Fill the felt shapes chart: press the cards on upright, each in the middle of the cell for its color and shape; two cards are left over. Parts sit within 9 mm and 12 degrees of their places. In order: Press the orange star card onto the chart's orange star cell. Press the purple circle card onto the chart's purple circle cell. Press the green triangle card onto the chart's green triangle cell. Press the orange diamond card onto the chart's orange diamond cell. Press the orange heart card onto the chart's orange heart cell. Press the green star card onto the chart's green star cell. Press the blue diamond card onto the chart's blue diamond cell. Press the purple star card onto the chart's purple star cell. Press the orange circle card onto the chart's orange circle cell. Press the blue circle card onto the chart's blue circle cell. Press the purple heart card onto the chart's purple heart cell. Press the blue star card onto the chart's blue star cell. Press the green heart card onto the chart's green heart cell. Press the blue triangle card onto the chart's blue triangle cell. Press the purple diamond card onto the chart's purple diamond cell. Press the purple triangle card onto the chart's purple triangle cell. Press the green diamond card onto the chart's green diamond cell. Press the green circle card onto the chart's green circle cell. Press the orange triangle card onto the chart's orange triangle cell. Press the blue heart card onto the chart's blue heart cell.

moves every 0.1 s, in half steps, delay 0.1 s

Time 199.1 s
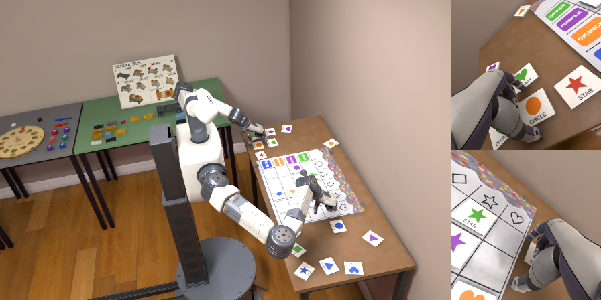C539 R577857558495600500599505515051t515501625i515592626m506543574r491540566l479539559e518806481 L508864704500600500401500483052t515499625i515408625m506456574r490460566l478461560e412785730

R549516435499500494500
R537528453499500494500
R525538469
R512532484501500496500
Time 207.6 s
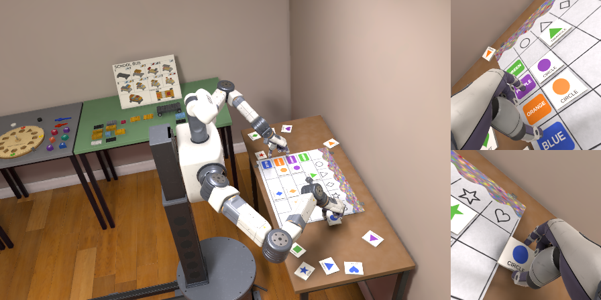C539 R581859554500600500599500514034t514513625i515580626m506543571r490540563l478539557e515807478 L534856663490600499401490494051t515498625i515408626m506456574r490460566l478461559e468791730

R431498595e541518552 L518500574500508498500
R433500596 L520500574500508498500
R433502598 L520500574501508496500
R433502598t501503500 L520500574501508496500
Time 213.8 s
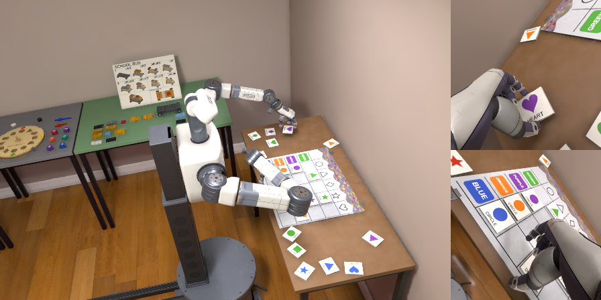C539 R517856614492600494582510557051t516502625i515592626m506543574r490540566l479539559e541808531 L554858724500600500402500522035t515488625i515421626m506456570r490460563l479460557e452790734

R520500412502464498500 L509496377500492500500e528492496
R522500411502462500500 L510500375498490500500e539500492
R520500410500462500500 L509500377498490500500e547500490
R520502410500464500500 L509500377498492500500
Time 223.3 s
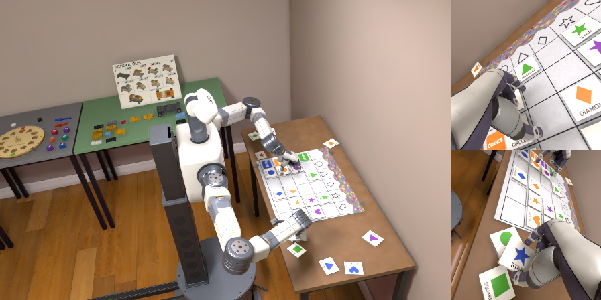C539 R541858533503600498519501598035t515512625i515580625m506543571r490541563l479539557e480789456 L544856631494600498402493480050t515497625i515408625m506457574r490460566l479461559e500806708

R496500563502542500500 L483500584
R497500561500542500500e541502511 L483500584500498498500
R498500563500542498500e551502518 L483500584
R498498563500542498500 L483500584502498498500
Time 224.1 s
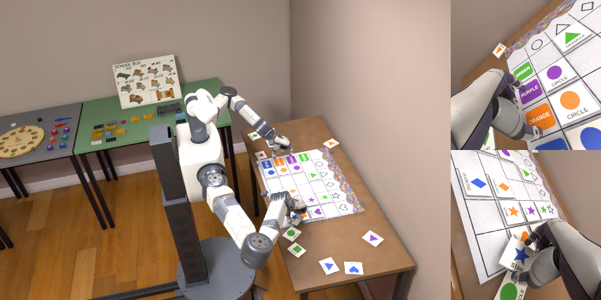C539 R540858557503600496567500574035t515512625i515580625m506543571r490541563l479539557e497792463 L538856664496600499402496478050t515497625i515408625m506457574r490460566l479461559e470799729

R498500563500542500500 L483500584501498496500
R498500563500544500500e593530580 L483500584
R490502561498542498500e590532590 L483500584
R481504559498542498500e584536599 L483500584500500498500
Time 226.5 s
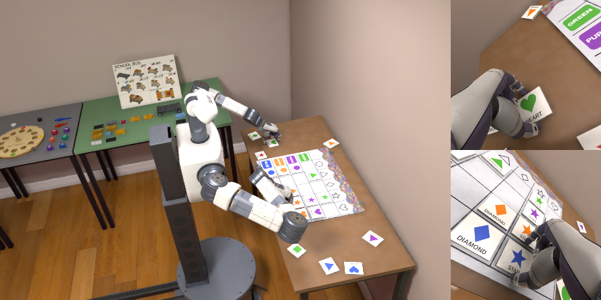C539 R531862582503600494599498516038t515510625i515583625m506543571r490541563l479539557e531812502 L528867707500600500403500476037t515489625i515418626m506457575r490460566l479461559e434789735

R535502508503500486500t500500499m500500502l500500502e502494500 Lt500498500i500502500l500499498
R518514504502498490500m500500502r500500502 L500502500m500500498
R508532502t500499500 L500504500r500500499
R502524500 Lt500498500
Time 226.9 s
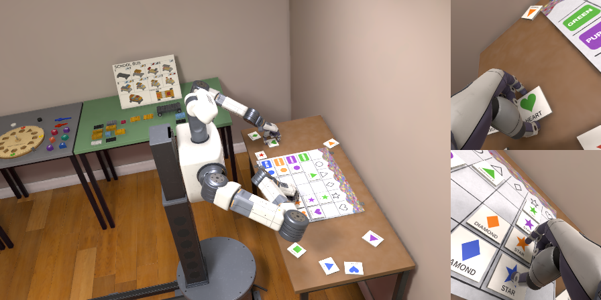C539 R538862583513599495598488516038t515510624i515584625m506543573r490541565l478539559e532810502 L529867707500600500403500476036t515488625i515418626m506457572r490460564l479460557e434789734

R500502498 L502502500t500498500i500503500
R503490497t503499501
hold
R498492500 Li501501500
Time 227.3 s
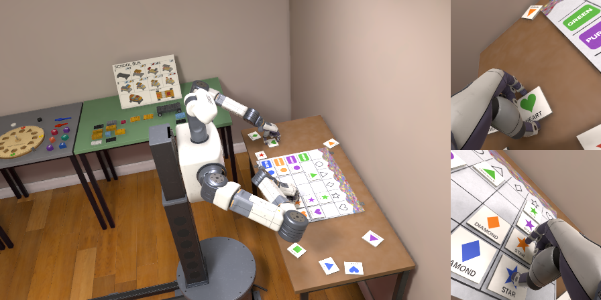C539 R539862584513599495598488516039t515510625i515584625m506543574r490541566l478539559e532811502 L529867707500600500403500476035t515488625i514420626m506456571r490460563l479460557e434789734

hold
Rt499500500 Lt500497500
R502498498t499493500i500507500
R506490491500500502500
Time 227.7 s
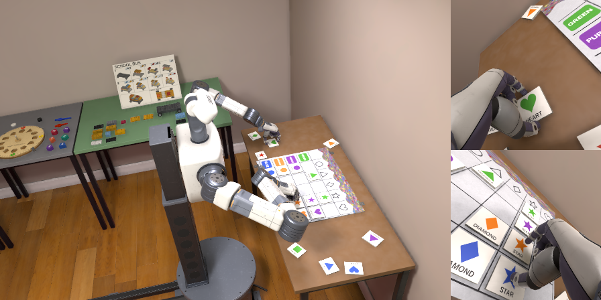C539 R538861584514599495598487516039t515509625i515584625m506543574r490541566l478539559e532810502 L528867707500600500403500476035t515488625i515420626m506456571r490460563l479460557e434789734

R512480482 L500500500
R518476467502498502500e482468451 L500494500
R523480452e470464432 L501488496
R526488440502496502500e456464420 L505472485
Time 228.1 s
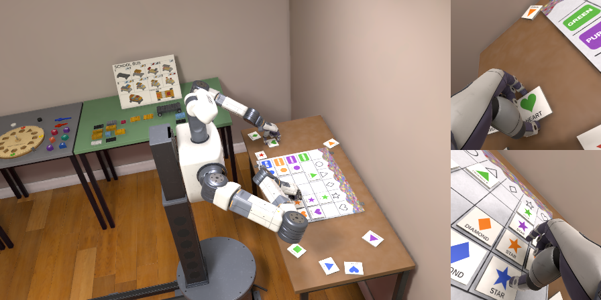C539 R540858580513599495598488517049t515503625i515591625m506543574r490541566l478539559e530807497 L528867707500600500403500476035t515488625i515419626m506456571r490460563l479460557e434789734

R525494434501496504500e446468420 L513460468
R526498430e438472418 L525458442
R524498430502498502500e434470421 L533468419500502500500
R522500431502498502500 L540480402t501497500
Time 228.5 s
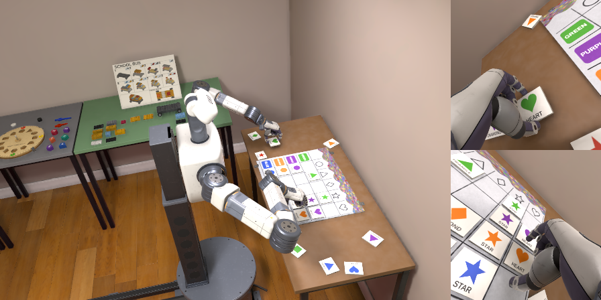C539 R545856568511599496598490519050t515502625i515591625m506543574r490541566l478539559e521801482 L531860701500600500403500476035t515487625i515419626m506456571r490460563l479460557e436790735

R522500431502496502500 L545490391502502500500e611528490
R522500429502496502500 L547496383e623530483
R522500429502498502500 L547498383500502500500e625530471
R522502429501498504500 L547500383e626528461
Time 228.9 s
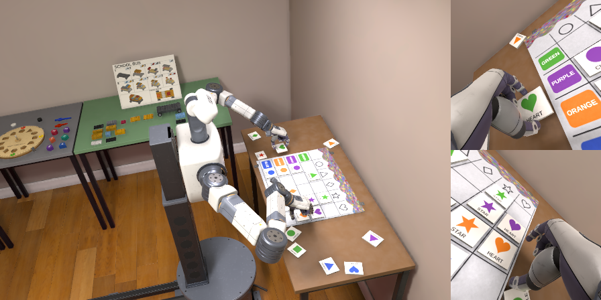C539 R549856555509600498597492521050t515502625i515591625m506543574r490541566l478539559e507795469 L539857681500600500403500477034t515487625i515419626m506456571r490460563l479460557e456795733

R522500431 L546500387500502500500e622528452
R522500431500496502500 L546500385e620528441
R522500429502496502500 L546502385500502500500e614528431
R522500429 L546500385500502500500e607524424
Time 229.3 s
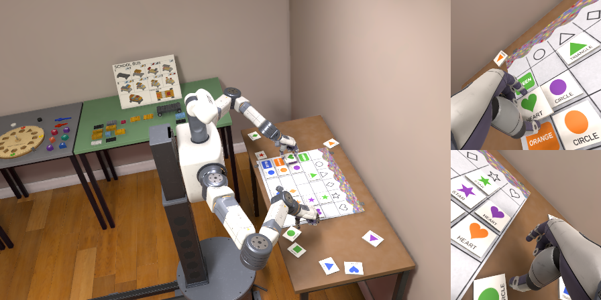C539 R554856541507600498597494522050t515502625i515591625m506543574r490541566l478539559e493792461 L548857658500600500402500479034t515487625i515419626m506456571r490460563l479460557e480801724

R520500429502498502500 L546500385e600520418
R520500429500498502500 L547500383500502500500e594520409
R522500429499498504500 L547500383e587512405
R522500431501496504500 L546500385500502500500
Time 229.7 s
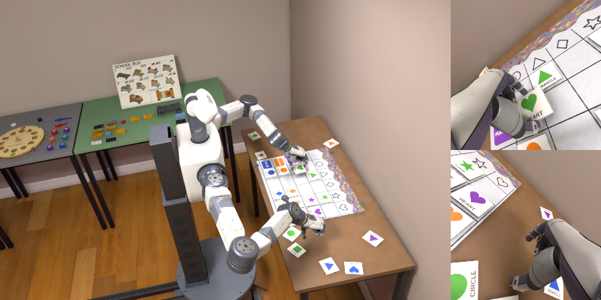C539 R558856527505600499597495524050t515502625i515591625m506543574r490541566l478539559e482789457 L557857636500600500402500480034t515487625i515419626m506456571r490460563l479460557e500805708

R522500431 L546500385500504498500
R522498429502498502500 L547500383
R522500429502498502500 L547500383e553504391
R522504431502496502500 L546500387e545498389
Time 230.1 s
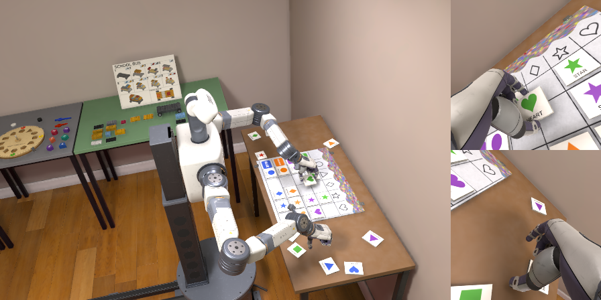C539 R562856513503600499596498526050t515502625i515591625m506543574r490541566l478539559e476788455 L566857613500600501402500482034t515487625i515419626m506456571r490460563l479460557e514807687

R522508431500496502500 L546500385498502500500e538496386
R518512436500498502500 L546502385e528500383
R514518446500498502500 L546504385e521498382
R511530461500498502500 L542506397500502498500
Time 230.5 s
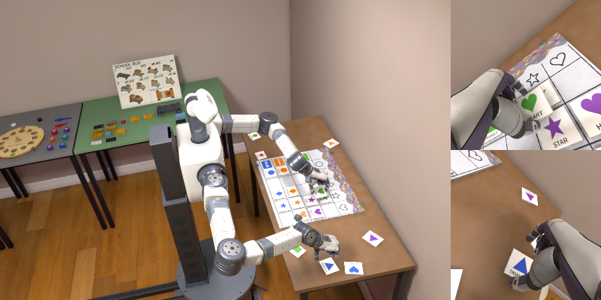C539 R566858500501600500596499528050t515502625i515591625m506543574r490541566l478539559e473787455 L575858591500600500402500482034t515487625i515419626m506456571r490460563l479460557e522807665

R507538477500498502500 L534510413
R502530490 L526518440500502498500
L517524463
R500500500 L508528483
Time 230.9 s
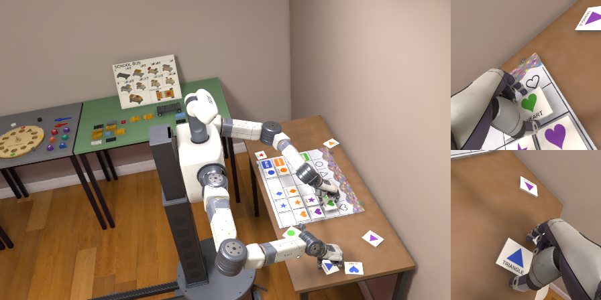C539 R567864495499600500596501529050t515502625i515591625m506543574r490541566l478539559e474788455 L582860573500600501401500483034t515487625i515419626m506456571r490460563l479460557e523807645

L502528492498502500500
L500522498
hold
hold
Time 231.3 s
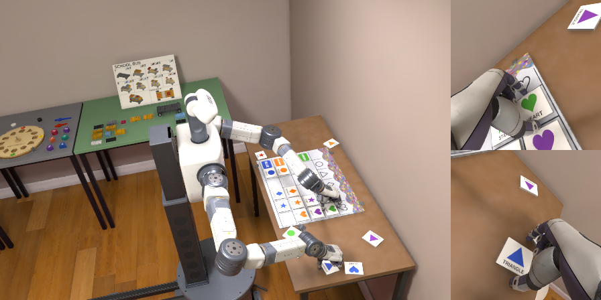C539 R567864495500600500596500529050t515502625i515591625m506543574r490541566l478539559e474788455 L583865571500600500401500484034t515487625i515419626m506456571r490460563l479460557e523810642

hold
hold
R500512502t500504500i500494500 Lt499499500
R500522502t500510500i500490500 Li500501500
R500522502t501500500i500499500 Lt500501500i500499500
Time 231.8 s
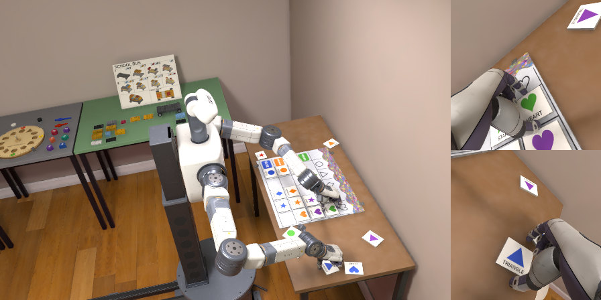C539 R567864495500600500596500529048t515503625i515589625m506543574r490541566l478539559e474788455 L583865571500600500401500484034t516487625i515419626m506456571r490460563l479460557e522810642

Rt500501500i500499500m500500499r500500499l501500499 L500496500t500503500i500497500
Rt500502500i500497500m500500501r500499500l501500500 L496488501
Rt500503500m500500501 L490480498499500504500
Rt500503500r500500501 L471482493499500512500
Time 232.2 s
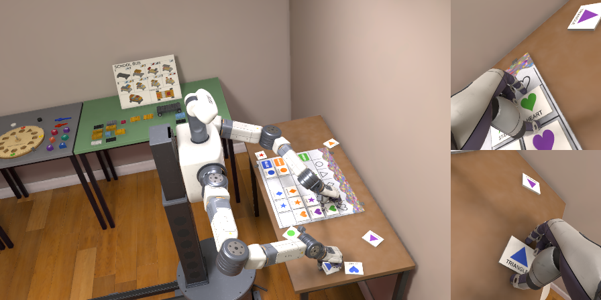C539 R567867495500600500596500529041t515508625i515584625m506543574r490540565l479539559e475788455 L583864571500600500401500484036t516488625i515416626m506456571r490460563l479460557e523810643

Rt500503500 L455490490498500520500t500502500m500500501r500500501l500500501e502492502
L457498490498500518500m500500502r500500502
Rt500503500 L473506494497500512500m500500502l500500501
R500504500t500500499i500497500m500500499r500500499l500500499 L486524497m500500502l500500501
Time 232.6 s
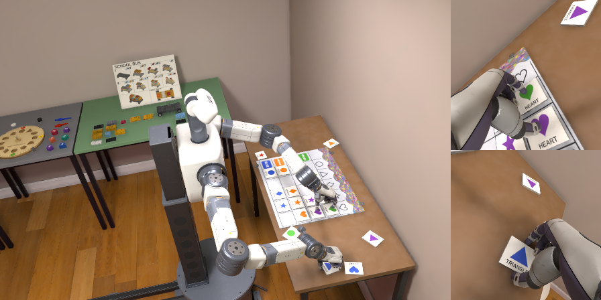C539 R567867495500600500596500529037t515511625i515582625m506543575r490540566l479539559e475788455 L576862569490600499402490484039t516490625i515416626m506457572r490460564l478460558e523808643

Rm500500498r500500498 L496536499r500500501
Rt500501500i501496500m500500497r500500497l500500498 L498514500
R502502498 L498492502l501501501
Rt500503500 L500488502
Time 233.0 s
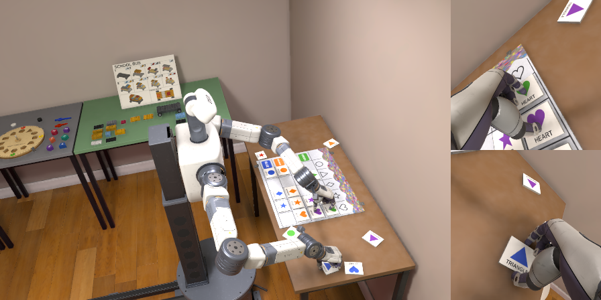C539 R567867495500600500596500529036t515511624i515580625m506543573r490540564l479539558e475788455 L574863569491600498402490484039t516490625i514416625m506457574r490460566l478460559e522810643

Ri500498500m500500499 L502488500
hold
Rt501503500
Rt501502500
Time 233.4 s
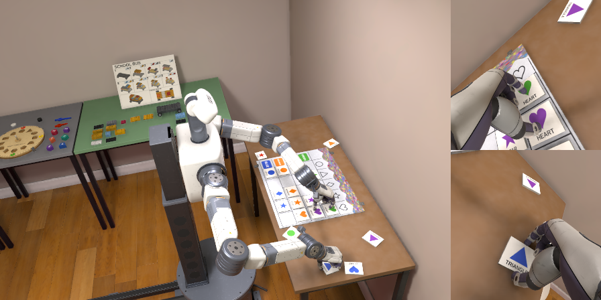C539 R567867495500600500596500529035t515511624i515579625m506543571r490540563l479539557e475788455 L574861569488599498402488484039t516490625i515416626m506457574r490460566l479461560e523809644

L498496508t500507500i500493500
Rt500503500 L495484523
R500498500 L487478548
R500492500 L480478571500502498500e502490582
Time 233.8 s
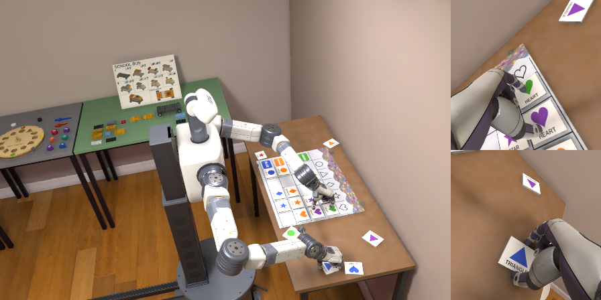C539 R567867495500600500596500530035t515511624i515579625m506543571r490540563l479539557e475788455 L574860571488599498402488484047t515495625i515410626m506457574r490460566l479461560e523809646

R498480508 L475484595e495494605
R493464523 L471490610500502498500e486496616
R485456548500502500500t500503500i500497500 L467496618500502498500e475502619
R476462570 L465500619e467500620
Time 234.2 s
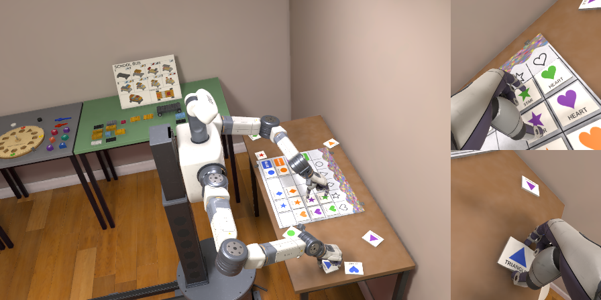C539 R567863497500600500596500530034t515512624i515579625m506543571r490540563l479539557e474788455 L569856588490599498402490485050t516497625i515409626m506457574r490460566l479461560e522808664

R469474591500504500500 L465500619500502498500e457502619
R464486607500504500500t500503500 L467500620e449496616
R462492614500504500500i500497500 L467500620502502498500e442492612
R459498618 L467502620502502498500e432492610
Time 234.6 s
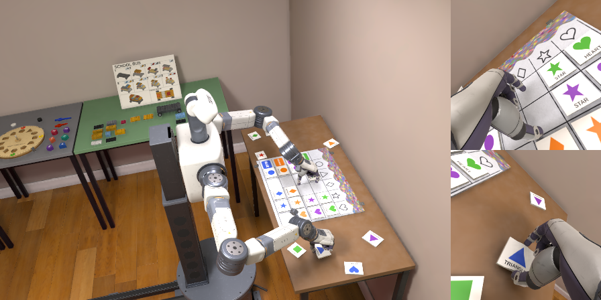C539 R561858513500600500596500527033t515513624i515578626m506543571r490540563l479539557e476788455 L563856611492600498401492487050t516497625i515409626m506457574r490460566l479461560e514808688

R459500618502504500500 L467502618e425490604
R459502618 L467500620500502500500e416486600
R459500618502504500500 L465500619500504498500e407486594
R459500618 L465500619e400482588
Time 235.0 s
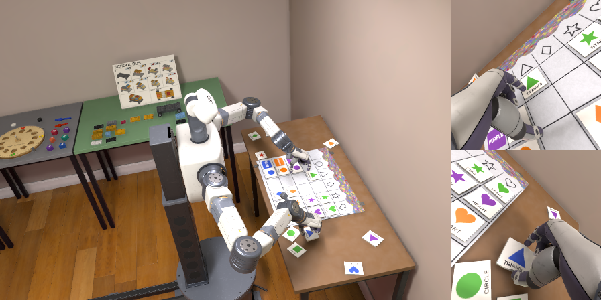C539 R553857536500600500597500525033t515513624i515578626m506543571r490540563l479539557e488790459 L556856634493600499401493488050t516497625i515409626m506457574r490460566l479461560e500806708

R460500616500504502500 L467500620500502498500e396476579
R460502614e615526579 L467500620500502498500
R460500616500504500500 L467500620
R460500616 L465500617500502498500
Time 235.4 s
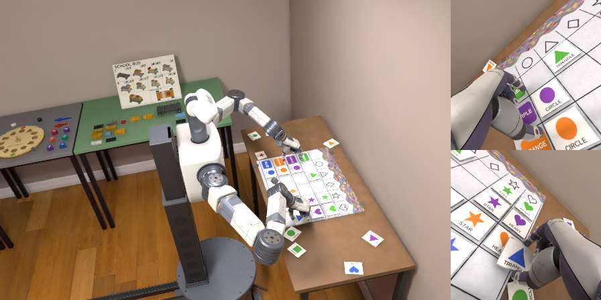C539 R545857558499600500597500523033t515513624i515578626m506543571r490540563l479539557e509796470 L549856658495600500401495490050t516497625i515409626m506457574r490460566l479461560e479801724

R459500618500504500500 L467500620
R461500618e594536638 L467502620500502498500
R461500616500504500500e580530645 L467500618500502498500
R460500616e565528650 L467500620500502498500
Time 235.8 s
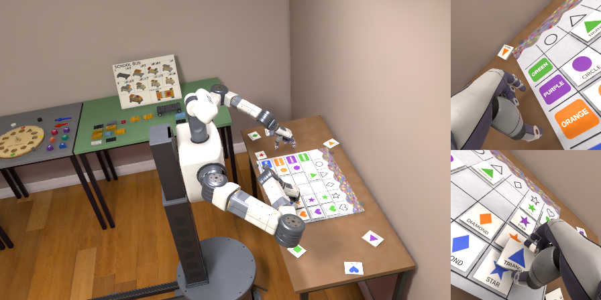C539 R537857581500600501598500520033t515513624i515578626m506543571r490540563l479539557e529803494 L543856681496600500400496491050t516497625i515409626m506457574r490460566l479461560e457796733

R457502617500504500500e549530655 L465500619500502498500
R460504616 L465502619498502498500
R463506611500504500500 L467502620498502498500
R466510597 L467506620500502498500
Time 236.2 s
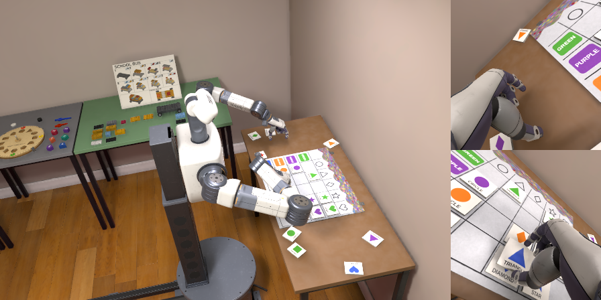C539 R530858604500600500598500518033t515513624i515578626m506543571r490540563l479539557e540809523 L536856704497600500400497493050t516497625i515409626m506457574r490460566l479461560e439790735

R473514576500502500500 L469508612501502496500
R482520551500502500500e495514560 L472514598
R490526528 L479522577
R497530512 L484536554502502498500
